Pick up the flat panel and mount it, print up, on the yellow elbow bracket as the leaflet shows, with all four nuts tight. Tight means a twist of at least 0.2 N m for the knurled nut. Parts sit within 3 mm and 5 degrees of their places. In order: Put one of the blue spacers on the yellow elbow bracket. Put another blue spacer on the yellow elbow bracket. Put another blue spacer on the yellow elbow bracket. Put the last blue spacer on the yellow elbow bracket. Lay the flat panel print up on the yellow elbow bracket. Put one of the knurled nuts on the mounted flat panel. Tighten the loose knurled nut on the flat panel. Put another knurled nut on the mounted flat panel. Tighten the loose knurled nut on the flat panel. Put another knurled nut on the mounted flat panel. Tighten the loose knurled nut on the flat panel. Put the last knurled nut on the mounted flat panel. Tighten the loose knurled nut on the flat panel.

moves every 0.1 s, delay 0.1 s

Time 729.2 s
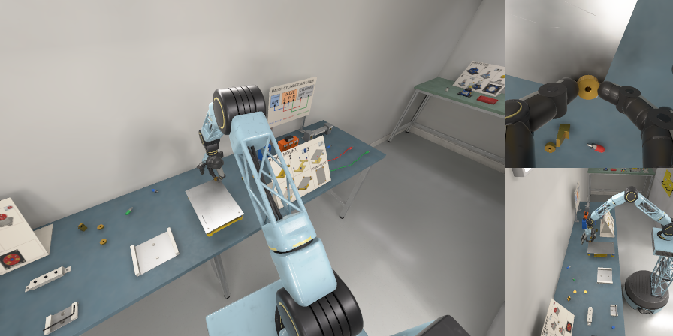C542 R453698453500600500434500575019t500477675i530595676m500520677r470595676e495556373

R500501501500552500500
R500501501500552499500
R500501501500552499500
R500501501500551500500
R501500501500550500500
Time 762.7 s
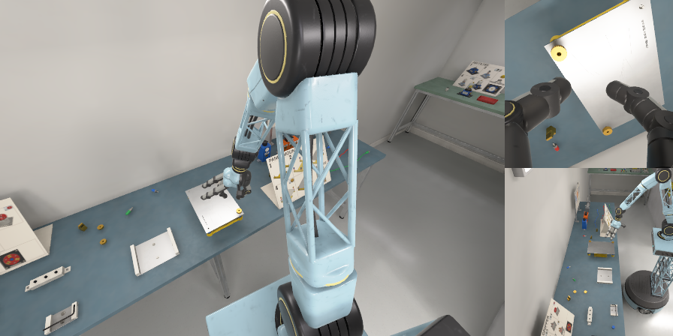C542 R482670397478597504403479487038t500468676i530622659m500530678r470624657e524511327

R504506499501480493500e489504504
R504505499501481493500
R505504500501482494500
R505504501501484494500
R505503501501486494500
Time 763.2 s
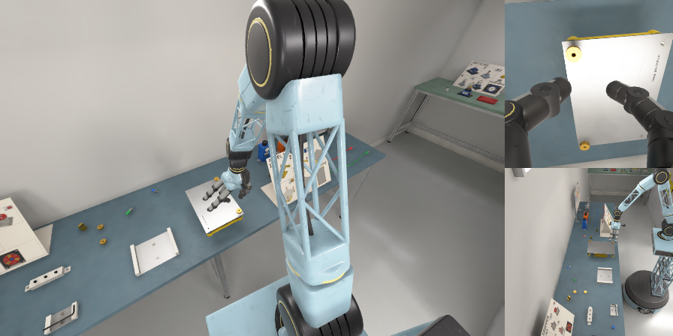C542 R485673396490600500413492451038t500468676i530622659m500530678r470624657e519513330

R504502501501488495500
R503502501500489496500
R504502502500490496500
R503502502500492497500
R502501501500494497500
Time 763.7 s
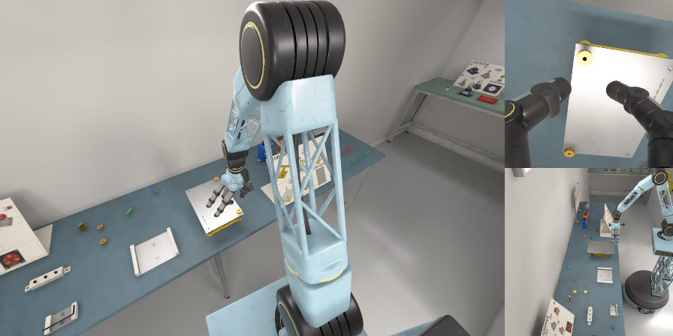C542 R487674397497600500423498436038t500468676i530622659m500530678r470624657e517514331

R502501501500495498500
hold
R500500500500499499500
R500500500
hold
